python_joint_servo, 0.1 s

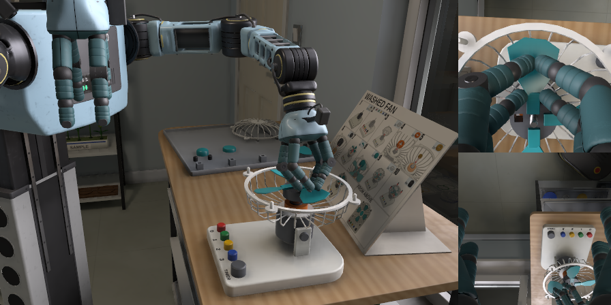R joints -15 111 45 121 -57 103 101, 342 -292 370, 0 0 -100, -57 82 0, 112, tips 19 -66 131, 19 66 131, -19 66 131, -19 -66 131. L joints 94 18 -99 75 -86 60 -87, 586 -16 181, 24 -33 -91, -81 -59 0, 0, tips 18 7 130, 19 -7 130, -19 -14 131, -19 12 131. Torso joints 733. Base. Camera 673 -687 483, -32 88 -34, 94 34 1
right.servo_j([-0.255, 1.934, 0.793, 2.115, -0.987, 1.793, 1.765])
right.gripper.move(0.112)
right.move_thumb(0.019, -0.066, 0.131)
right.move_index(0.019, 0.066, 0.131)
right.move_middle(-0.019, 0.066, 0.131)
right.move_ring(-0.019, -0.066, 0.131)
left.servo_j([1.635, 0.313, -1.722, 1.309, -1.504, 1.040, -1.514])
left.gripper.move(0.000)
left.move_thumb(0.018, 0.007, 0.130)
left.move_index(0.019, -0.007, 0.130)
left.move_middle(-0.019, -0.014, 0.131)
left.move_ring(-0.019, 0.012, 0.131)
torso.move(0.733)
base.move(0.000, 0.000, 0.000)

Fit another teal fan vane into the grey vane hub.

left.servo_j([1.627, 0.314, -1.728, 1.311, -1.511, 1.031, -1.512])
left.move_thumb(0.018, 0.005, 0.130)
left.move_index(0.019, -0.004, 0.129)
left.move_middle(-0.019, -0.011, 0.129)
left.move_ring(-0.019, 0.007, 0.129)
